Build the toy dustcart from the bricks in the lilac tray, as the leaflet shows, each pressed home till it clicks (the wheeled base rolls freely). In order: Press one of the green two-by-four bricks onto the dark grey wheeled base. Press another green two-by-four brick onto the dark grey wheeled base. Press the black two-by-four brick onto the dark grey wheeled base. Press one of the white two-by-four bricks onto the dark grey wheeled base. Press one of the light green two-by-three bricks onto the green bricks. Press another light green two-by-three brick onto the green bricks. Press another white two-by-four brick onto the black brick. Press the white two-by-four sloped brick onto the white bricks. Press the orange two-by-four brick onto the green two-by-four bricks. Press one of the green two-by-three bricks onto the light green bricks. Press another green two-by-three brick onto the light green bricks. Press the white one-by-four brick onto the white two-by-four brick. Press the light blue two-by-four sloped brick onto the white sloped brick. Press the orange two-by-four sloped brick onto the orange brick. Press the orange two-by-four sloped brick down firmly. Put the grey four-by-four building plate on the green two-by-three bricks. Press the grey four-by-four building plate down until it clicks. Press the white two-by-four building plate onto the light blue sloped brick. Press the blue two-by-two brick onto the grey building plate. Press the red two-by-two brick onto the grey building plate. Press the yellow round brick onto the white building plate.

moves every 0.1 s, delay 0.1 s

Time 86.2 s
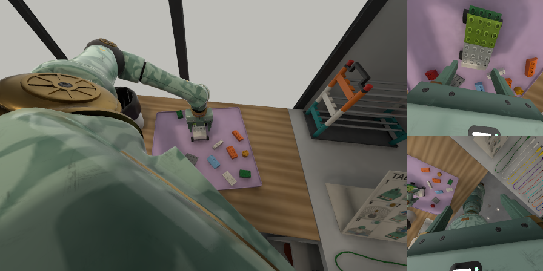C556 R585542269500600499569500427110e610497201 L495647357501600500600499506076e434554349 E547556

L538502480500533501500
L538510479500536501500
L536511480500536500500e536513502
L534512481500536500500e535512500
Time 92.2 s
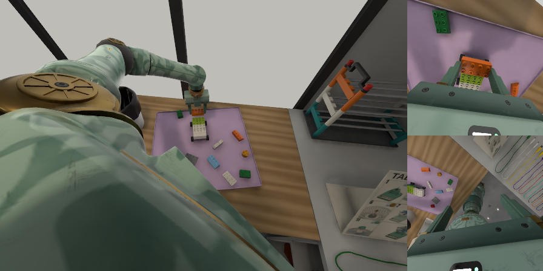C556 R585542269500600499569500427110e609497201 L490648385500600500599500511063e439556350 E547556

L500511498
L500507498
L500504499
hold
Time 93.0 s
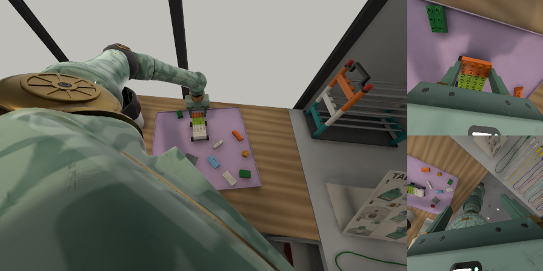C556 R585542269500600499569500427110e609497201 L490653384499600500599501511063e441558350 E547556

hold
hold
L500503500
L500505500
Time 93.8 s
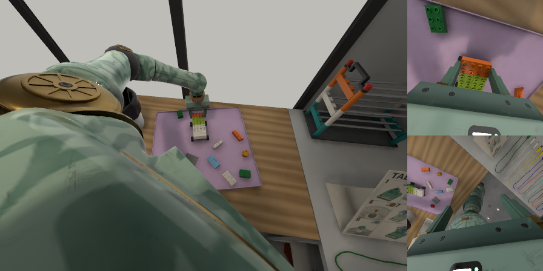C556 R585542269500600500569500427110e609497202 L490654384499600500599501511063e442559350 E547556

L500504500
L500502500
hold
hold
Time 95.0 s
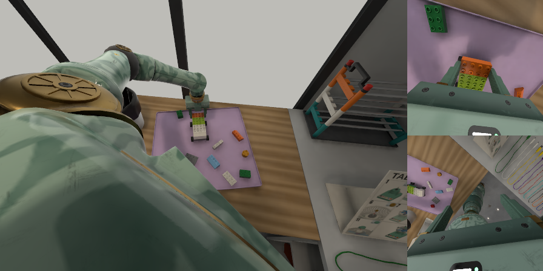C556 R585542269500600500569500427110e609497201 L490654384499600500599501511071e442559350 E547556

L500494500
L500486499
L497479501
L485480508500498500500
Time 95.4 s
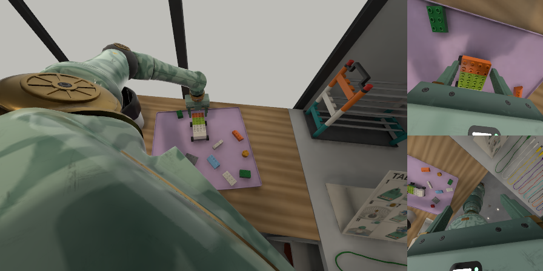C556 R585542269500600499569500427110e609497201 L490652384499600500599501511072e440558350 E547556

L473488514499495500500
L462502520499492500500
L456514523500490500500
L455522524500490499500
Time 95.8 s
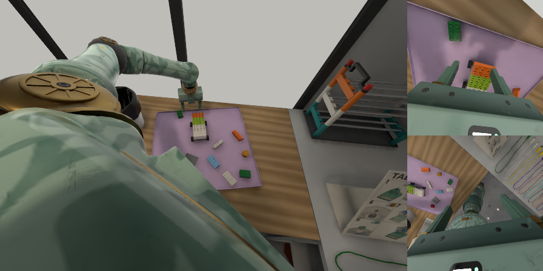C556 R585542269500600500569500427110e609497201 L480647390499600500598501518072e434554349 E547556

L459526522500491499500e505511498
L473525515501494500500
L488519507501497500500
L496513502
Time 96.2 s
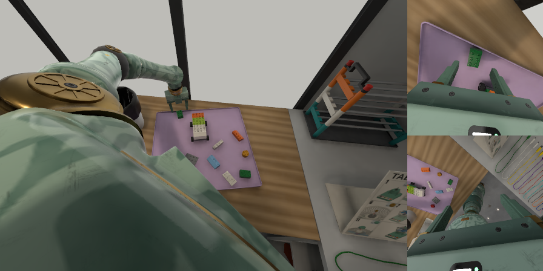C556 R585542269500600500569500427110e610497201 L463657398500600500595500530072e436559348 E547556

L499506501
hold
hold
hold
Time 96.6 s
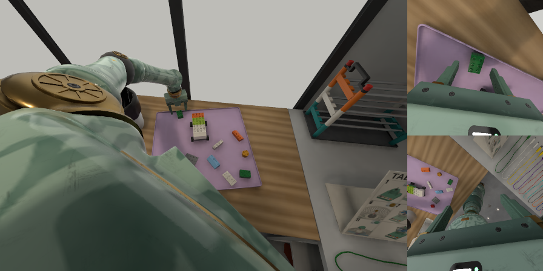C556 R585542269500600499569500427110e610497201 L462661399500600500595500531072e438562348 E547556

hold
L500504500500500500472
L500509500500501500500
L501511500
L501510500
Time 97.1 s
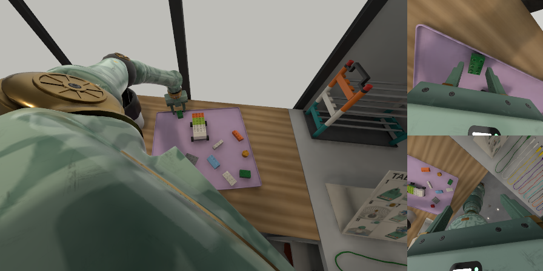C556 R585542269500600499569500427110e610497201 L462663399500600500595500530044e439564347 E547556

L500508500
L500505500
hold
hold
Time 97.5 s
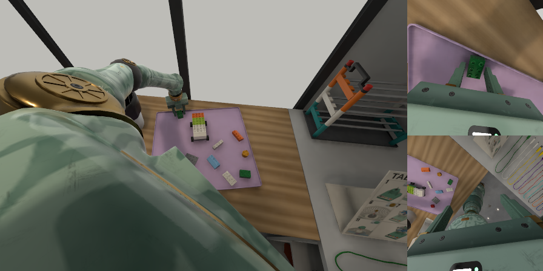C556 R585542269500600499569500427110e609497201 L462667399500600500595500530044e442567347 E547556

hold
L500499500500500500476
hold
hold
hold
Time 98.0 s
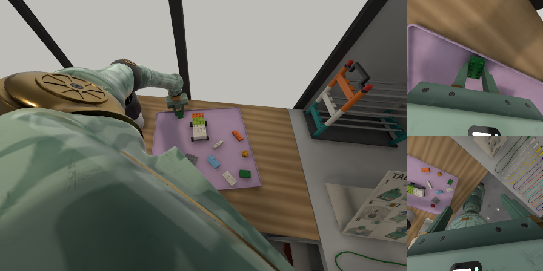C556 R585543269500600499569500427110e609497201 L462667399500600500595500530031e442567347 E547556

L500497499
L500491499
L502482498500501500500
L506473493500502500500
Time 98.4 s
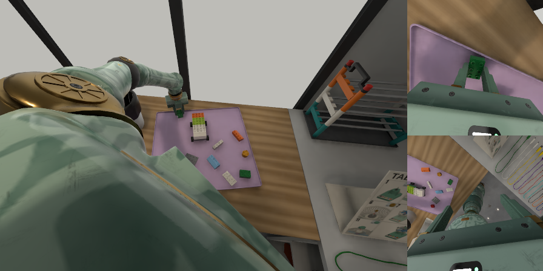C556 R585543269500600499569500427110e609497201 L462664399500600500595500530031e441565347 E547556

L513468485500503500500
L522468476500506500500
L529469469499508500500
L532470466499508500500
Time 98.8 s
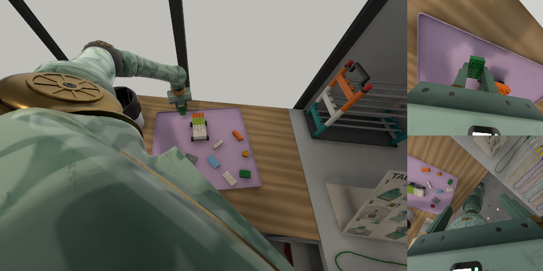C556 R585543269500600499569500427110e610497201 L470651392500600501597500523031e432555348 E547556

L533475465499508500500
L535480464499507500500
L529491470500505500500
L516508484500503500500e511503504
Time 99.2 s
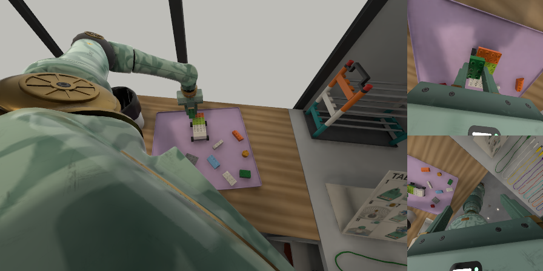C556 R585543269500600499569500427110e610497201 L484641377500600500599500512031e429551348 E547556

L506516494
L501512499
L499507499
hold
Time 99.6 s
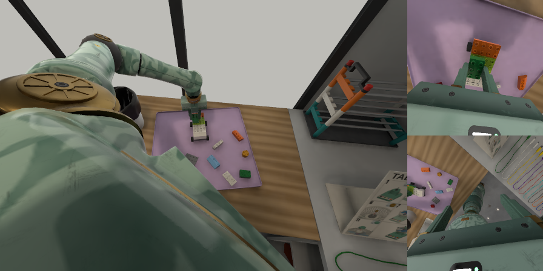C556 R585542269500600499569500427110e609497201 L487646374500600500599500511031e432552349 E547556

hold
hold
L500500500
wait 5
L500501500500500501500
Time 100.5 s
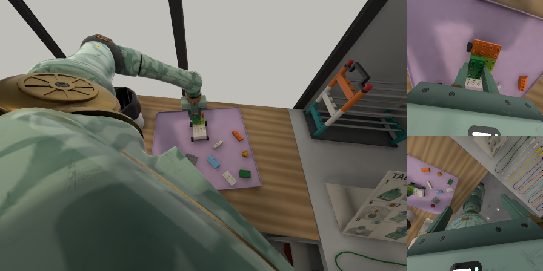C556 R585542269500600499569500427110e609497201 L487647374500600500599500511031e432553349 E547556

L501502500
L501502499
L500503499
hold
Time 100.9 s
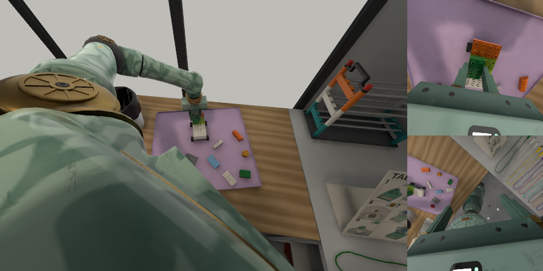C556 R585542269500600499569500427110e609497201 L487648374499600500599501511031e433553349 E547556

L500501500499500500500
L500503500
L500506500
L500509499
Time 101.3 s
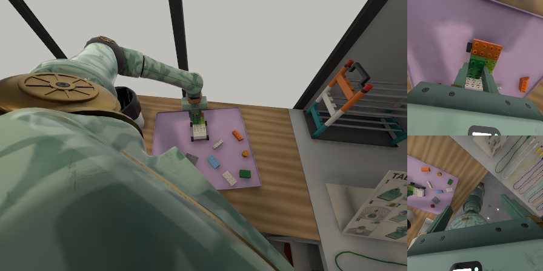C556 R585542269500600500569500427110e609497201 L487648375499600499599501511031e434554349 E547556

L500511499
L499510500
hold
L499505499
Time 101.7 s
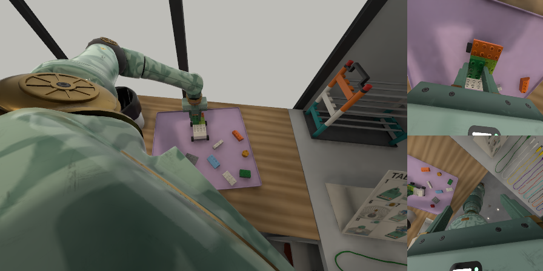C556 R585542269500600500569500427110e610497202 L487649375499600500599501511031e434554350 E547556

L500502499
L500501500
hold
hold
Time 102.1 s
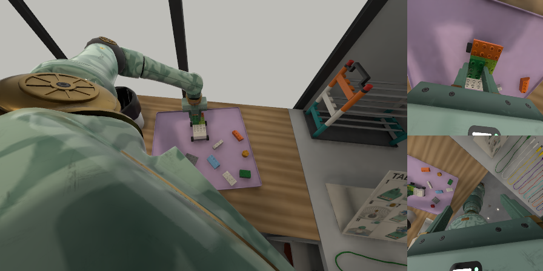C556 R585542269500600499569500427110e610497201 L487649374499600499599501511031e434554349 E547556

hold
hold
L500500500500500500529
hold
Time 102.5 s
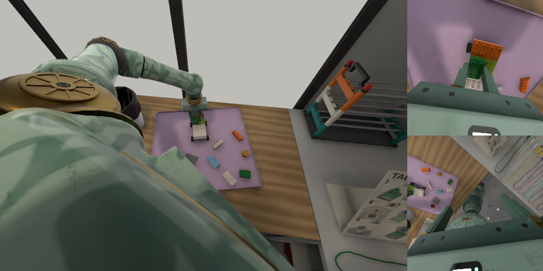C556 R585542269500600500569500427110e610497201 L487649374499600499599501511031e434554349 E547556

L500498500
L500494499
L500485499
L503479496500501500500
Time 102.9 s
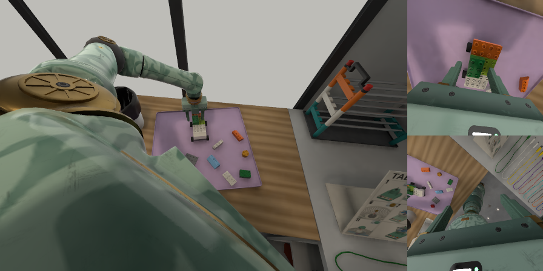C556 R585542269500600499569500427110e609497201 L487647374499600499599501511060e434554349 E547556

L514482484500502500500
L526489471500502500500
L534498461500503500500
L537505458500503500500
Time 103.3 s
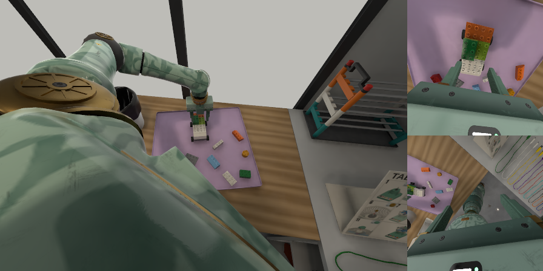C556 R585542269500600499569500427110e610497201 L495641366499600500600501508060e434552349 E547556

L538509457500504500500
L537510457500505500500
L537510457500505500500e537515501
L538509457500504500500e540514499
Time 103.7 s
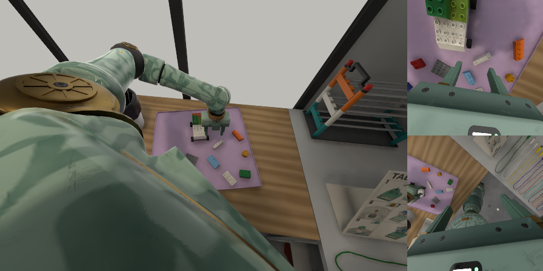C556 R585542269500600499569500427110e609497201 L512645347499600500600501502060e446558351 E547556

L539509457500504499500e542515496
L537510457500505499500
L537510457500505500500
L537511457500504500500
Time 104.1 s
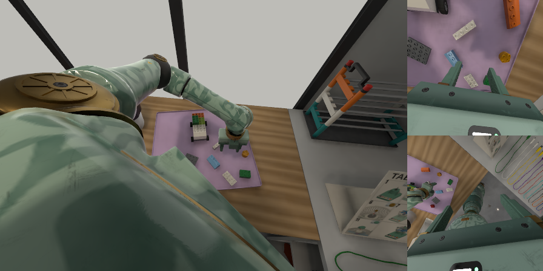C556 R585543269500600499569500427110e609497201 L529650329499600500600501495060e464565350 E547556

L537514458500503499500
L534518462500503499500
L523519473
L511517487
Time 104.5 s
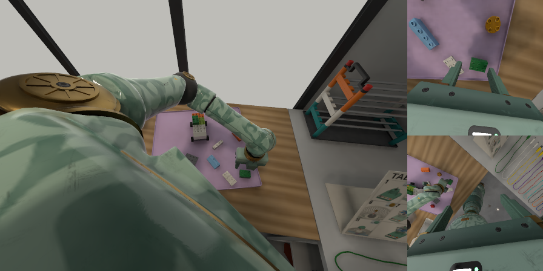C556 R585543269500600499569500427110e609497201 L544657312499600500600501490060e483573342 E547556

L503512496
L500506499
hold
L500500500500501500500
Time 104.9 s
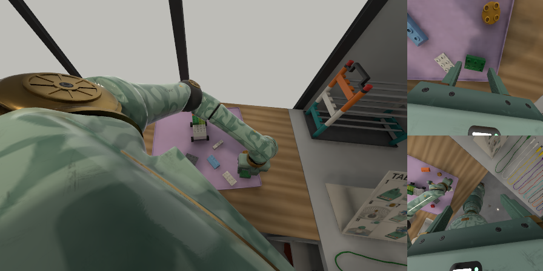C556 R585543269500600499569500427110e610497201 L546661310500600500600500490060e487577338 E547556

hold
hold
L499504500
L498508500
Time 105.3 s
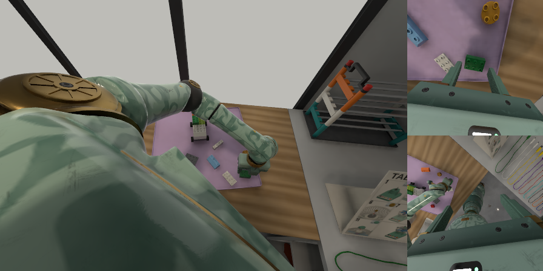C556 R585543269500600499569500427110e610497201 L546662310500600500599500489060e487577338 E547556

L498510500
L499510500
L500508500
L500505500
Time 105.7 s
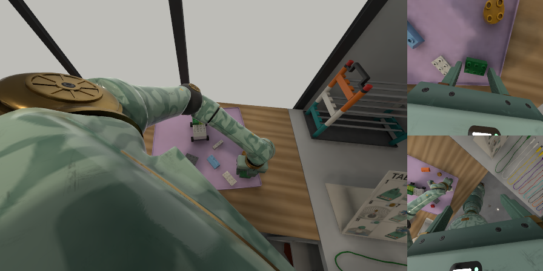C556 R585543269500600499569500427110e610497201 L545666310500600500599500489060e487579336 E547556

hold
hold
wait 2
L500500499500500500476
hold
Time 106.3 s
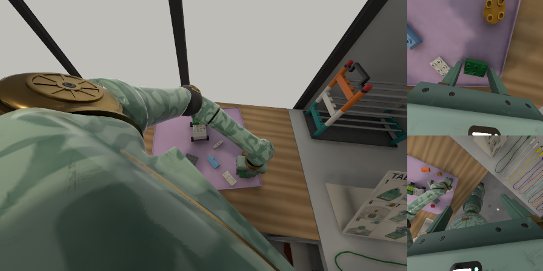C556 R585543269500600499569500427110e609497201 L545667310500600500599500489060e487579336 E547556

hold
hold
L500499500
L499493501
L497486503500498500500
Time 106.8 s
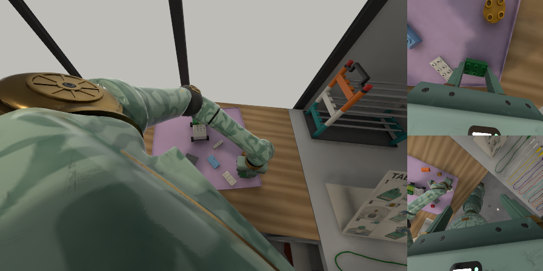C556 R585543269500600499569500427110e609497201 L545667310500600500599500489047e487579336 E547556

L491480512500492500500
L484477522500485500500
L475478533500477500500
L469479542500470500500
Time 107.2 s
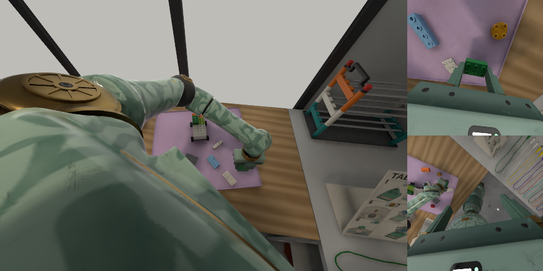C556 R585543269500600500569500427110e609497201 L540658317500600500600500506047e481575341 E547556

L467481543500466500500
L468483542500464500500
L469484541500464500500
L470485541499463500500
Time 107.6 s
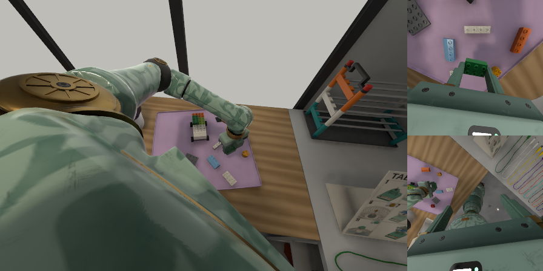C556 R585543269500600500569500427110e610497201 L526650335500600500584499554047e464567349 E547556

L470485541499463501500
L470485541500464501500
L468484541500464500500
L467484543500464500500
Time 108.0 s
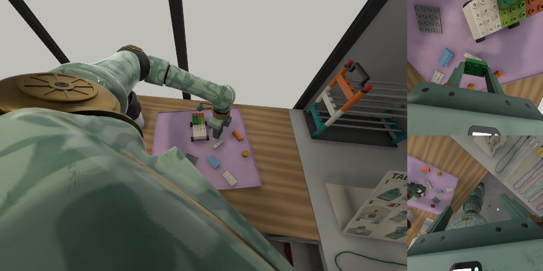C556 R585543269500600500569500427110e609497201 L511642355500600500536500593047e446558351 E547556

L466486545500467500500
L467490544500472500500
L475499534500480500500
L485508521501488500500e498498500
